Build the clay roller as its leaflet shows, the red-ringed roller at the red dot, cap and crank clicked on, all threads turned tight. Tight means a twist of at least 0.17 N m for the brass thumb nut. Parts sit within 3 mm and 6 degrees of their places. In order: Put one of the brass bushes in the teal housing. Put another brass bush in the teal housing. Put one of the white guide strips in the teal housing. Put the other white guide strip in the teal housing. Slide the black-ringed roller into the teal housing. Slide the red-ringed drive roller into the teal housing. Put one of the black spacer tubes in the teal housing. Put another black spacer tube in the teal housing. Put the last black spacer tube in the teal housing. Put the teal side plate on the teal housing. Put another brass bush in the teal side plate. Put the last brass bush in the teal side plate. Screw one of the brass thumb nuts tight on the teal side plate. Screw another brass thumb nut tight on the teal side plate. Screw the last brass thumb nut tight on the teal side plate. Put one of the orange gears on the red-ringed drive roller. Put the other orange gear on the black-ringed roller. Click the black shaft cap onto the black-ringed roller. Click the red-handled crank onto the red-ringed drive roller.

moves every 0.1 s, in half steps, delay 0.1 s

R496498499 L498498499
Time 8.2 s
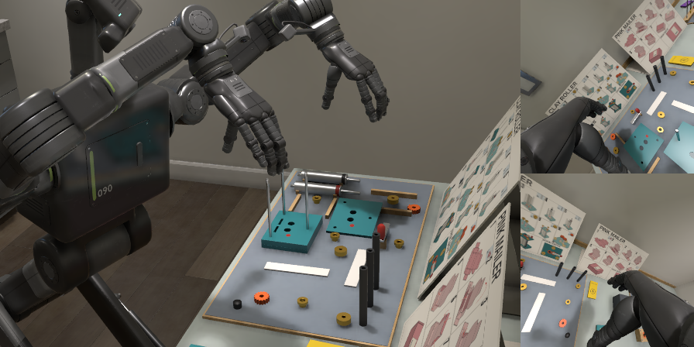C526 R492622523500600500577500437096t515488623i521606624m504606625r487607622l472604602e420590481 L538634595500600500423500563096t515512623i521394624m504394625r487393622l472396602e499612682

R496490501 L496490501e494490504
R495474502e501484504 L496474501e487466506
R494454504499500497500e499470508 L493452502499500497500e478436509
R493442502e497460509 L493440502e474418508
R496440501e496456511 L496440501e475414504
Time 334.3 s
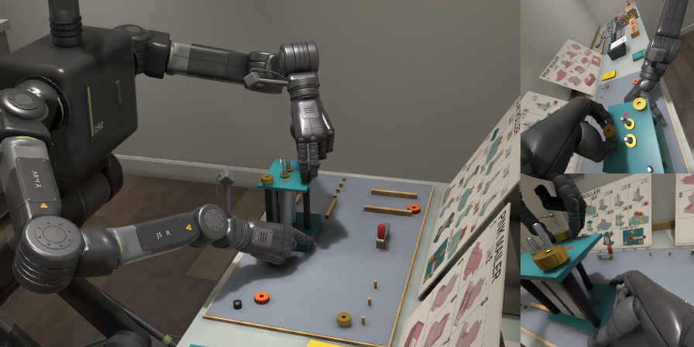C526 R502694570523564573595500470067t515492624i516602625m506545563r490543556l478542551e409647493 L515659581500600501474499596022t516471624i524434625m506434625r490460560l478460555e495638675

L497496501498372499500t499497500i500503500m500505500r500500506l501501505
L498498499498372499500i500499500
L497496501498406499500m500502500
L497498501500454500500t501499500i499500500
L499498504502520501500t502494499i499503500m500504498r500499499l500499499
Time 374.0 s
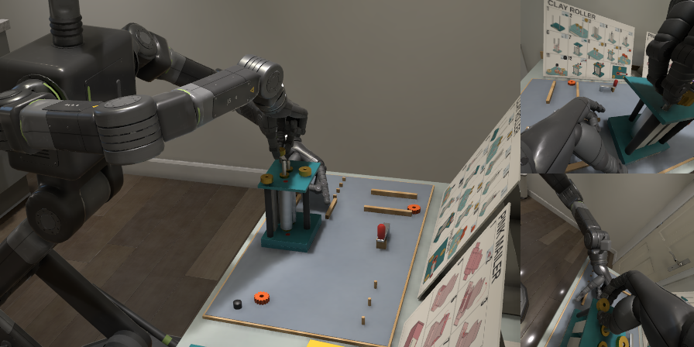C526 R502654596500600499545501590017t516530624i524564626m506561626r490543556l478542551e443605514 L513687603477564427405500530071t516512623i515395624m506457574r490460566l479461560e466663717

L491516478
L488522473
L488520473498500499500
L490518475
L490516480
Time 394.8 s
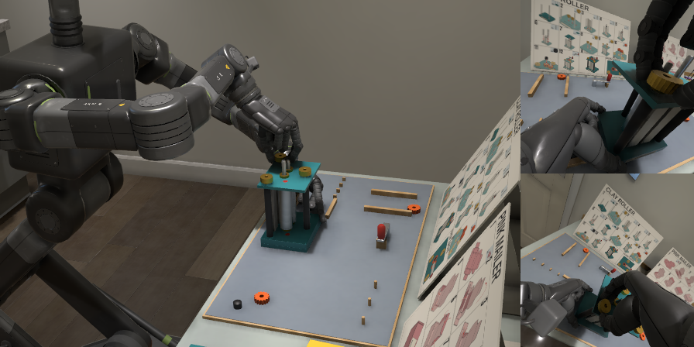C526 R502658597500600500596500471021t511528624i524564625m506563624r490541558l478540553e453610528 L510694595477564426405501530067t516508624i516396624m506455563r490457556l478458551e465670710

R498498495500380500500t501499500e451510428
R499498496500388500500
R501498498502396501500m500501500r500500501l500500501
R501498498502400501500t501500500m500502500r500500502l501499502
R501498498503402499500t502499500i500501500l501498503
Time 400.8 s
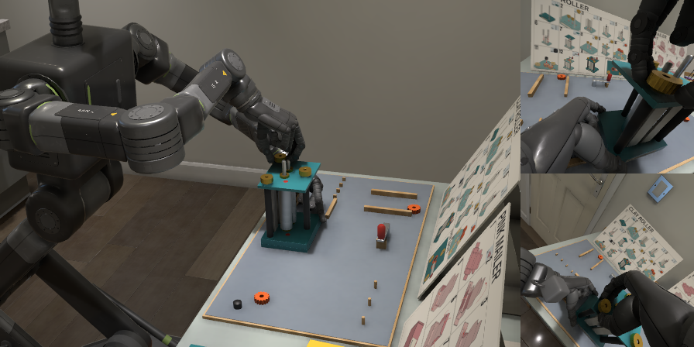C526 R502658596500600499600500503023t513527624i524567625m506565625r491540558l478541553e449613521 L510694595477564426405501530067t516508624i516396624m506455563r490457556l478458551e465670710

R501498498502394501500t501499500m500501500r500500502l500500501e474512466
R501498498502398501500m500502500r500500503
R501498498503400499500t502499500i500501500r500499503l501498503
R501498498503400499500t502502500i500499500m500499500r499501506l501498506
R500498500500394500500t501505500i500496500m500496500e531556540
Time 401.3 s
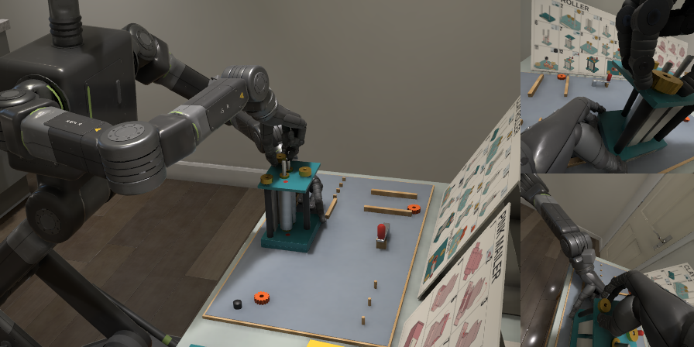C526 R502658596500600500562500579025t514526624i524567625m506567625r491539561l478541554e444617513 L510694595478564426405501530067t517508624i516396624m506455563r490457556l478458551e465671710

R499498502500388500500
R499498502500414500500t500504500i500501500m500496500
R498498499501460498500t500503499i500499500m500500499
R498498499501524498500t500508498i499497499m500499499r500500498l500500498
R496498499500574500500t501512496i499493498m500497498r500500497
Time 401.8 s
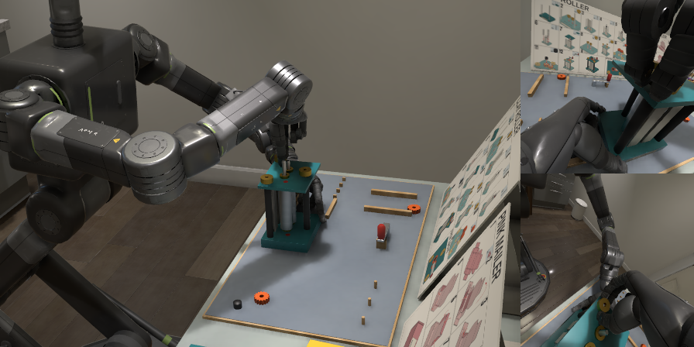C526 R503658596500600500497500600020t516529625i524566625m506563625r490541566l479539560e450625522 L510694595477564426405501530067t517508624i516396624m506455563r490457556l478458551e465671710

R496498499500602500500t501513496l501500497
R496498499500606500500m500496499r500500497
R496496501501604498500t503511497r500500497l501501498e479450474
R496496501500600500500l501500498
R496496501500600500500t504512497i499494499r500500497l500500498e507450511
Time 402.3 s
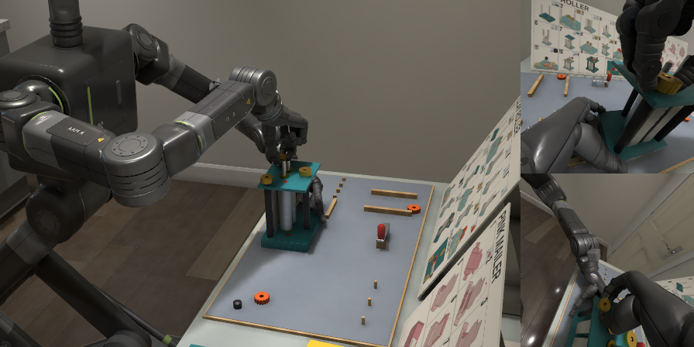C526 R502658596500600500563500578017t513531624i524564625m506562624r490540562l479539556e444620513 L510694595478564426405501530067t516508624i516396624m506455563r490457556l478458551e465671710

R497498503500604500500l500500498
R497498503500614500500t505512497r500501497l500500498
R499498504500620500500l500501498
R499498504500622500500t505511497e553478586
R499498504498596499500t502505499i500498499m500499499
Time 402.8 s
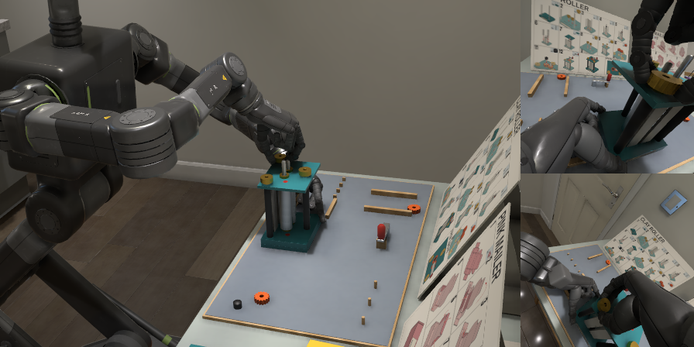C526 R502658596500600500600500502017t514530624i524564625m506562624r490541558l479540553e449612520 L510694595477564426405501530067t516508624i516396624m506455563r490457556l478458551e465671710

R499496504498556499500t500500499i500501500m500501500r500499501l500499501
R499496502498492499500t500499500m500501500
R498498499499432502500t501499500i500502500m500502500
R498498495499392502500t501499500i500503500m500502500e452512418
R498498495500380500500t501499500m500502500
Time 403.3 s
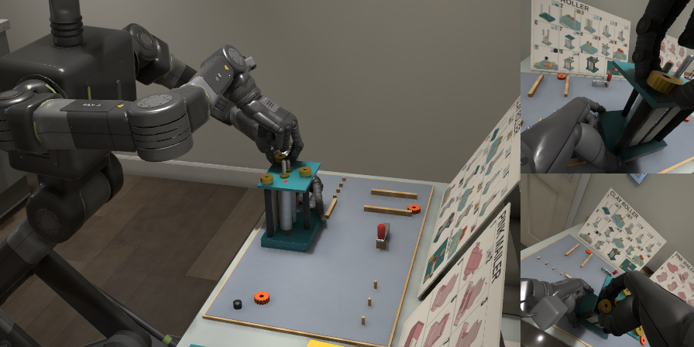C526 R502658597500600500597500477022t513528624i524565625m506564624r490540559l478539553e452611526 L510694595477564426405501530067t516508624i516396624m506455563r490457556l478458551e465671710

R499498496500382500500e455508436
R499500497500390500500t501499500r500500502l501500502
R501498496502398501500t501499500m500501500l500500503
R501498498502400501500m500502501r500501504l500500503
R503498499503400499500r500500504l500500503
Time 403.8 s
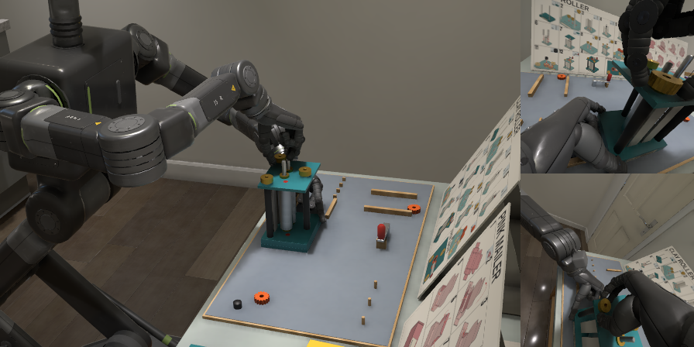C526 R502658596500600499578501563025t514527624i524568625m506566624r490540560l479539555e444614513 L510694595478564426405501530067t516508624i516396624m506455563r490457556l478458551e465671710

R500498500501398498500t501504500i500495500m500496501r500500505l501500504e525558532
R500498500500388500500e538564555
R497498501500400500500i500495500m500495500
Rt500501499i500499499m500499499
R498498499501498498500t500506499i499497499m500498499r500500498l500500499
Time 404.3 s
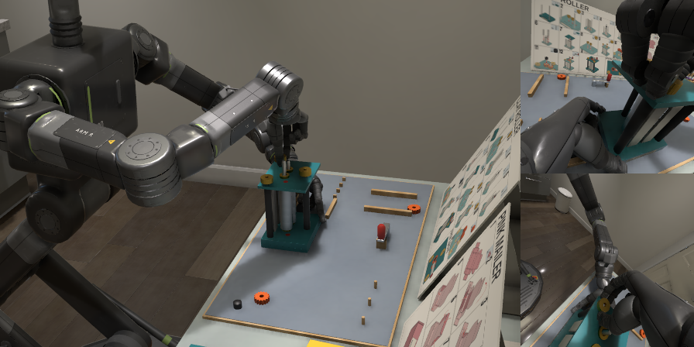C526 R503658596499600500506500600020t515528624i524564626m506563626r490540566l479539560e449626521 L510694595478564426405501530067t517508624i516396624m506455563r490457556l478458551e465671710

R497498497500556500500t500511497i499496498m500497498r500500497l500500497
R497498497500592500500t500507498i500498499m500499499l501500497
R496498499501602498500t500505499r500500497e468468453
R496496499501600498500t501505499i499496499m500498499r500500497l501500498
R496496501501598498500t502507498m500497499l500500498e487446483
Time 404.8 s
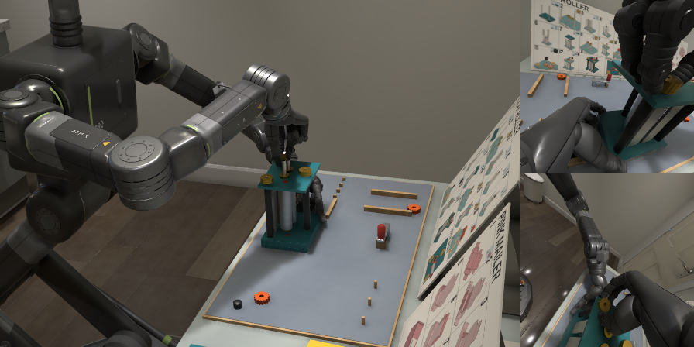C526 R502659596500600500543500590019t514530624i524564625m506563624r490540563l479539557e445624515 L510694595478564426405501530067t517508624i516396624m506455563r490457556l478458551e465671710

R497498501500600500500t503508498i499495499r500500497l500500498
R497498501502602501500t503509498m500496499l500500498
R497498501502610501500t503511498i499494499r500501497l500501498
R497498503500618500500t503512497m499496499l500501498e544472562
R497498503500626500500m499495499l500501498
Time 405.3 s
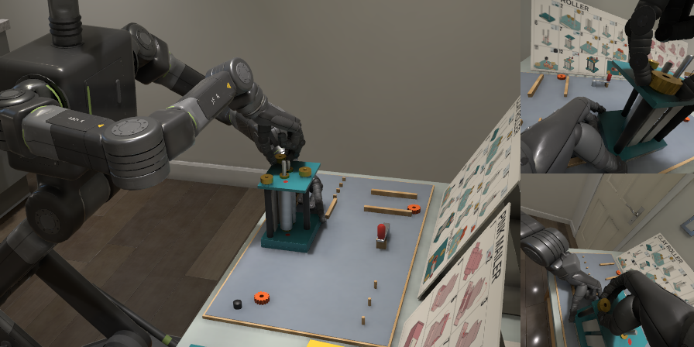C526 R502658596500600500595500531018t514530624i524564625m507562624r490540559l479540554e446614516 L510694595478564426405501530067t516508624i516396624m506455563r490457556l478458551e465670710

R497498503498620499500t504512497r499501498
R497496501498584499500
hold
Ri499494498r500502499l500501499
R498498499
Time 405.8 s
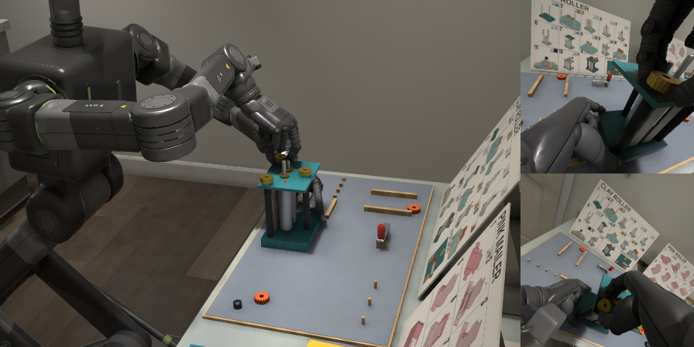C526 R502658596501600500591499459017t513530624i524563625m506561625r490541556l478541552e455611531 L510694595477564426405501530067t516508624i516396624m506455563r490457556l478458551e465671710

hold
R498498499500498500500t502506499i500497499m500498499r499500500
R498498499500492500500t499500500i500500501m500501500r500499500l500499501
R498498499501466503500t500499500i500501500e485496471
R498498499501426503500t500499500i500502500m500502500
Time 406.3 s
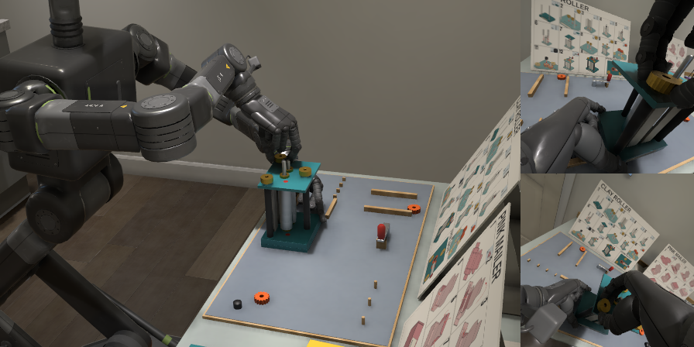C526 R502658596501600500592499461019t513529624i524564626m506562625r490542556l478541551e455611531 L510694595477564426405501530067t516508624i516396624m506455563r490457556l478458551e465671710

R497498497500394500500t501498500i500503500m500502500
R498500495500382500500t500498500i500503500m500503500e450520419
R498500495500382500500e455510436
R501498498502390501500t500499500m500501500
R500498500503396499500
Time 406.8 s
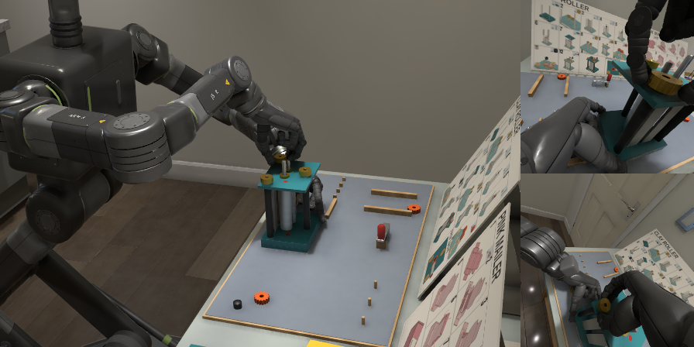C526 R502658596500600499591501542025t513526624i524567625m506566625r490542556l478541552e446613516 L510694595478564426405501530067t516508624i516396624m506455563r490457556l478458551e465671710

R501498498503400499500t501500500m500502500r500498502l501500502
R501498498502402501500r500499506l501500503
R501498498500396500500t501505500i500495500m501495500r500499510l501498508e525558532
R500498500500388500500m501495500e540562556
R497500501503402499500t501505500i500495500m501495500
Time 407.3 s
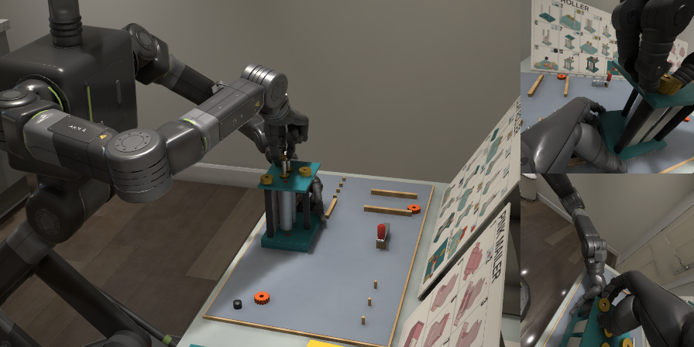C526 R502658596500600500531500595022t514528624i524565626m506565625r490540564l479539557e445621515 L510694595478564426405501530067t517508624i516396624m506455563r490457556l478458551e465671710

Rt501501499i500498499m500500499r500500501
R496498499500504500500t500506498i499496499m500498499r500500499l500501499 Lt500473503
R497498497498562499500t500512496i499495498m499496498r500500497l501500497
R497498497498594499500t500513496i499494498
R496498499501604498500t502512497m500495498r500500497l501501497
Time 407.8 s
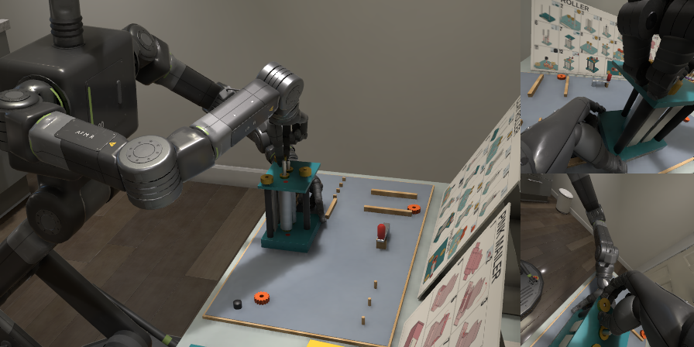C526 R502658596499600500521500598018t514530624i524564625m506562625r490540564l479539558e448626519 L510694595478564426405501530067t516508624i516396624m506455563r490457556l478458551e465671710

R496496499501602498500i499493498r500500497l501500497e477454469
R496496501501600498500
R497496501500600500500r500500497l500500498e503450503
R497498501502604501500
R497498501502610501500r500501497l500500498
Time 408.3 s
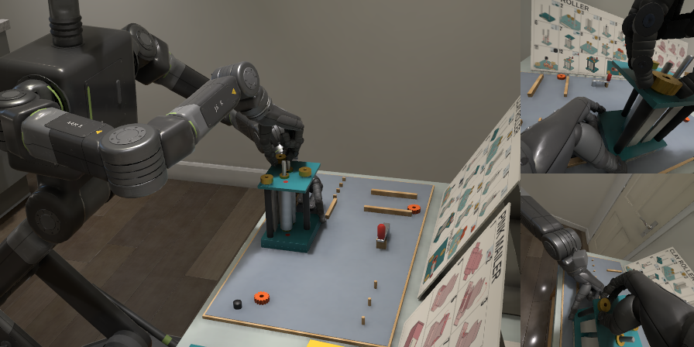C526 R502658596500600500586500551017t514530624i524564625m507562625r490540560l479539554e444617513 L510694595478564426405501530067t516508624i516396624m506455563r490457556l478458551e465671710

R497498503500618500500
R497496503500622500500r500501498l500501498e553474586
R497496503498606499500t502507498i499497499m500498499l500501500
R497496501498572499500t501501500i500499500m500499500r500499501l500500501
R497498501498514499500t501499500i500501500m500501500
